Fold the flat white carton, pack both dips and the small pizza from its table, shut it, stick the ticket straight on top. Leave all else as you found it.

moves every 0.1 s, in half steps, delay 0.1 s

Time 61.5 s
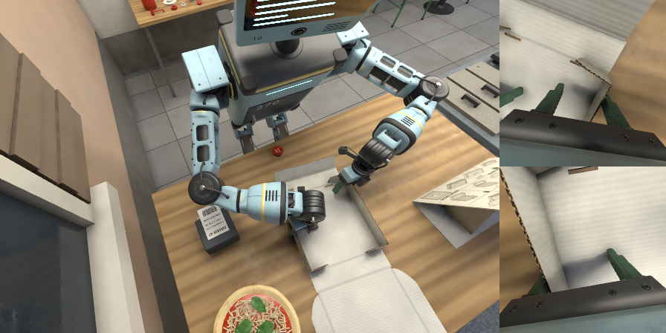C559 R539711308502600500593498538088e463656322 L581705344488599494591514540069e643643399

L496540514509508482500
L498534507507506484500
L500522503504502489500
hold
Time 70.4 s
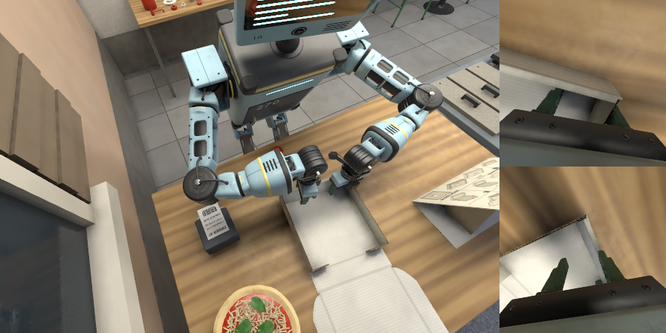C559 R537692334500600500474500597056e463645319 L580711345500600499593500536067e639645395

hold
hold
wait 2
R500502497
hold
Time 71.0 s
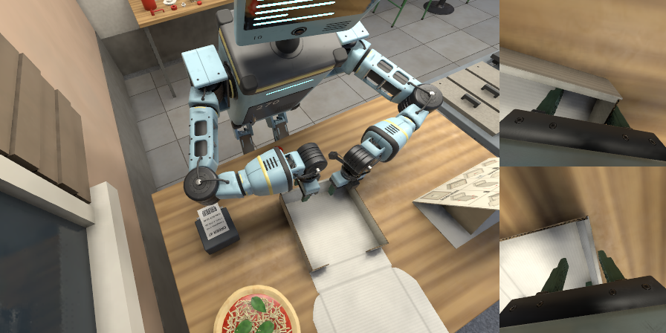C559 R537692335500600500471500596056e463645319 L580711345500600499593500536067e639645395

hold
R500540500500500500497
R498572504 L499530506503500495500
R498572507500500500492
R498552507500500500483 L499532506505500496500
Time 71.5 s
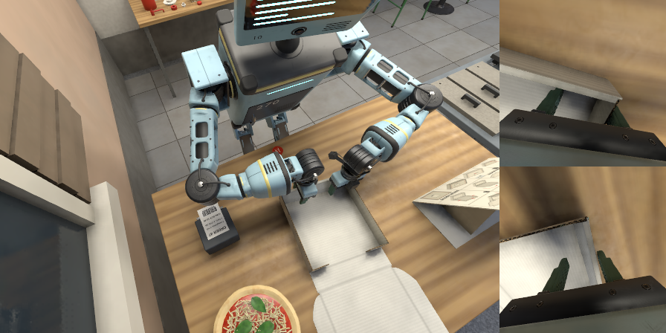C559 R537703336500600500471500596046e462651320 L580711345500600499593500536067e639645395

R498536507
R497530503 L501532507505500496500
R500516503
R501504502500500500464
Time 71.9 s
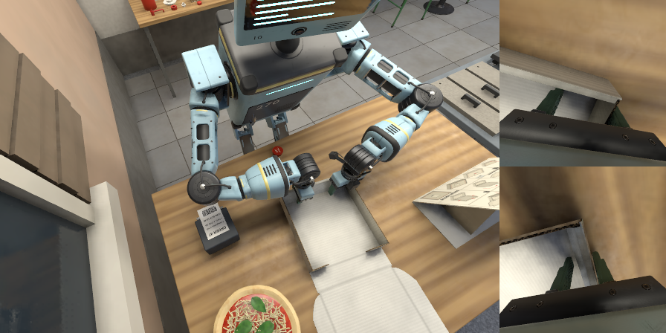C559 R536709338500600500471500596036e462654321 L580711345499600499593502536067e640646395

R499498506
R498498507
R498496510
R497496513
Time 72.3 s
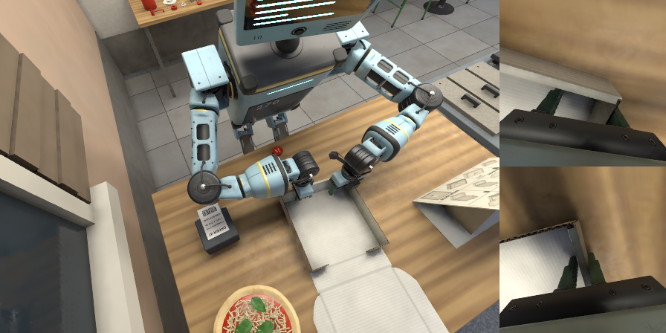C559 R536709339500600498471502596015e462654321 L580711345499600498593502536067e640646395

hold
R500496503
L501532507505500493500
hold
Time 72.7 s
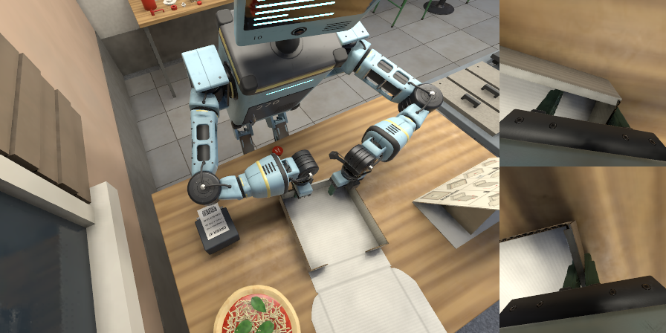C559 R535708341500600500471500596009e462655321 L580711345498600498593502536067e640646395

hold
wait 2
L504508502505504493509
R500496497 L506484498503508495500
L504460489502510496500
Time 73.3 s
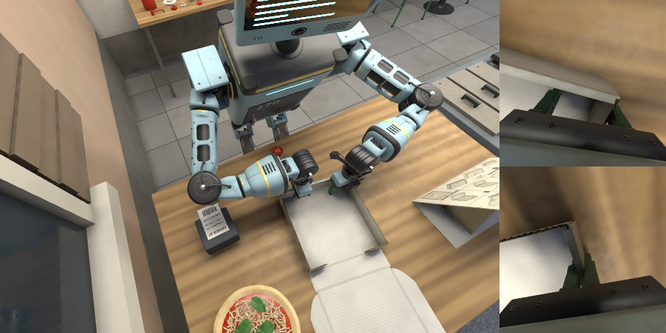C559 R535708340500600500471500596009e462655321 L580710345499600500594501533076e640645395

L504442489500510497500
L503426497e506454495
L498418510
L479444522
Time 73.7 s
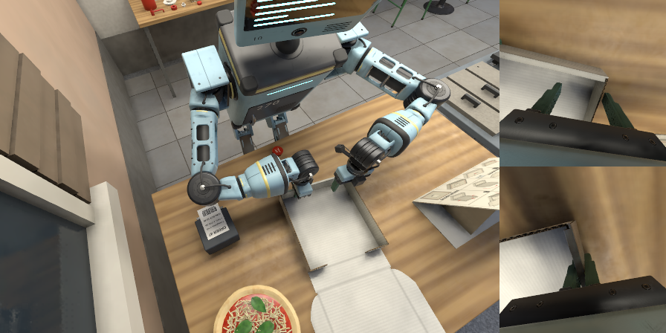C559 R535708340499600500471500596009e462654321 L581695344500600499596500529076e641636394

L460480533
L456508531
L463522525
L480534514
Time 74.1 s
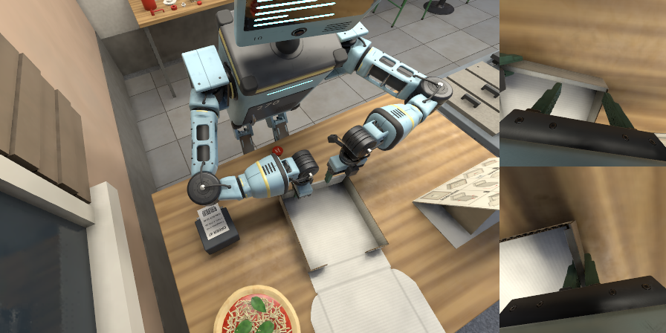C559 R535708340500600500471500596009e462654321 L572694351500600500596500529076e638637391

L493536504
L500528500
hold
R503496500
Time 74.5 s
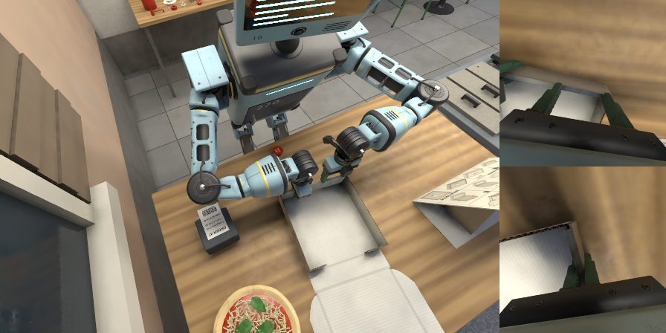C559 R535708340499600500471500596009e461655321 L571696351501600499596500529076e638639391

hold
hold
R503496500499500498508 L503530500
L502534499
R503496500499500498508 L502538499
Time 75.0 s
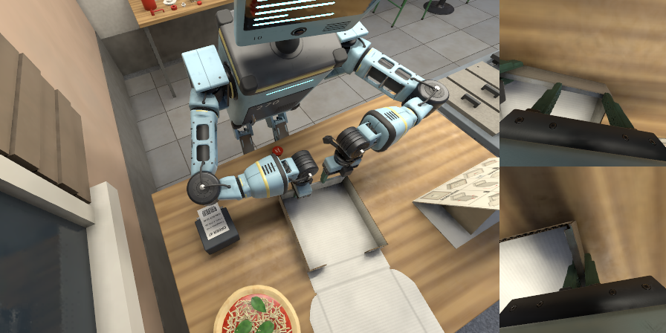C559 R535708340500600500471500596009e461655321 L571696351501600499596500528076e638639391

L502540499
hold
hold
hold
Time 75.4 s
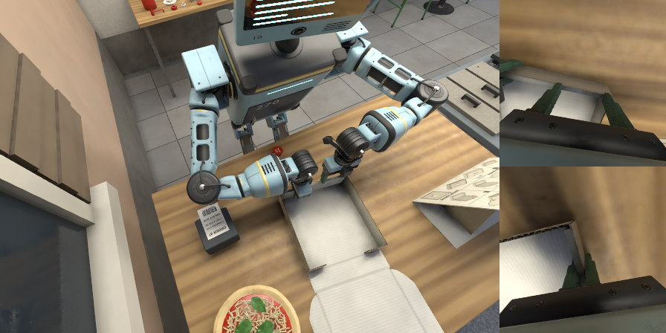C559 R535708340500600500471500596009e461655321 L572696351501600499596500528076e637639391

L502540499
hold
hold
hold
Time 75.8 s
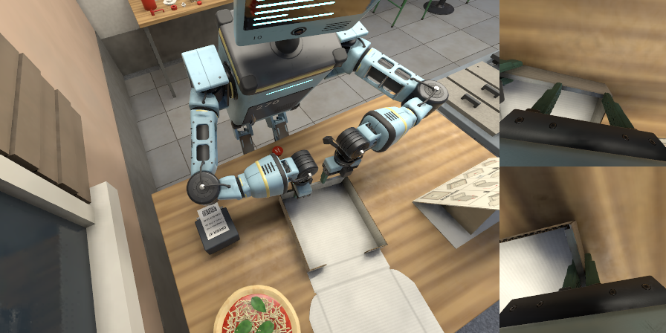C559 R535708340500600500471500596009e461655321 L572696351501600499596500528076e637639391

R503496500500500500515
hold
hold
hold
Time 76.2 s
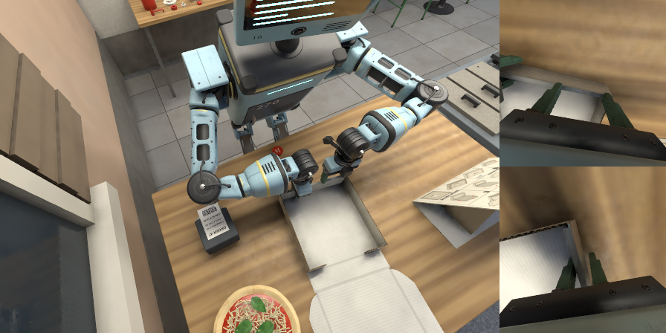C559 R535708341500600500471500596024e462654321 L572696351501600499596500528076e637639391

hold
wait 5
R502502496502500499497 L503532500
L501524502
R500502497500500500497 L501516502
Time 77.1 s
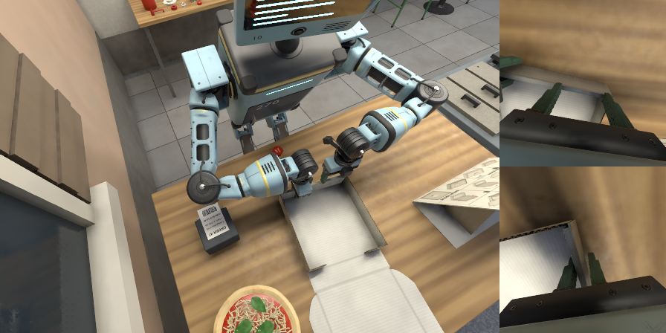C559 R535708341500600500472500596021e461655321 L572696351501600499596500528076e637639391

R500502500 L501510502
R503500510500500500497 L503508510
R507500521500498500500 L508508522
R511502530500498500497e518498500 L512510534501498502500e519498520
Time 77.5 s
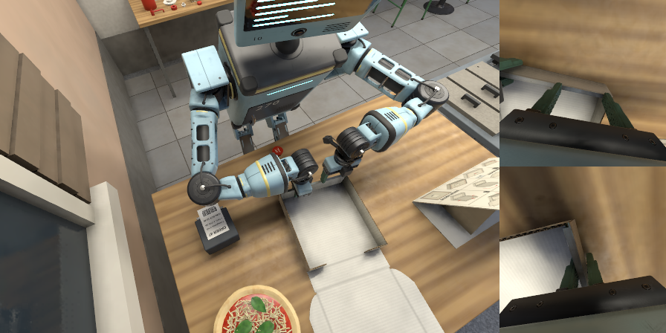C559 R536708342500600500471500596015e462655321 L572696353501600499596500528076e639639392

R512502537500498500500 L513510541
R512500540501498502497 L513510544501496502500
R512500537501498502500 L513510544
R511500532 L512510537
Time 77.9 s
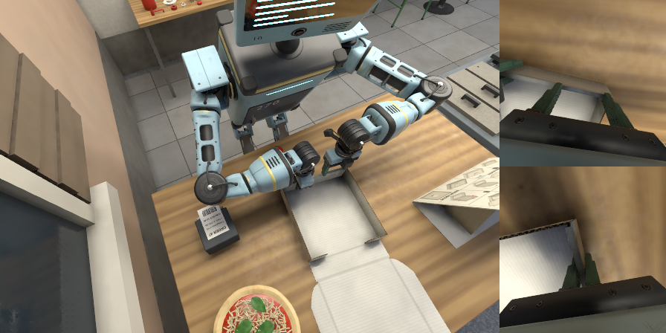C559 R538708350500600500470500595010e468656322 L574696361500600499595500530076e643638397

R508500525500498500500 L510510531503498500500
R504500515 L505510519
L502510509501498502500
hold
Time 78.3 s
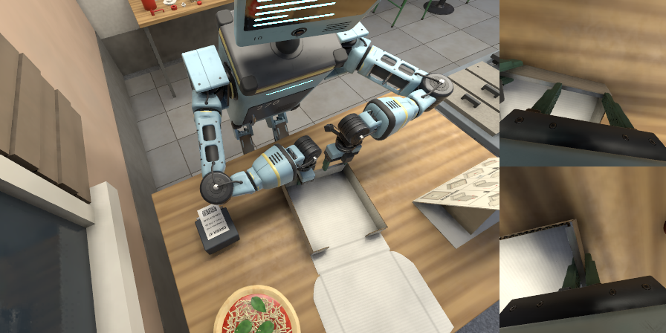C559 R539708354500600500469500595010e470656323 L575696364500600499595500531076e644639399

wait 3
R501500502
hold
hold
R500500503500498500516
hold
hold
R502500499
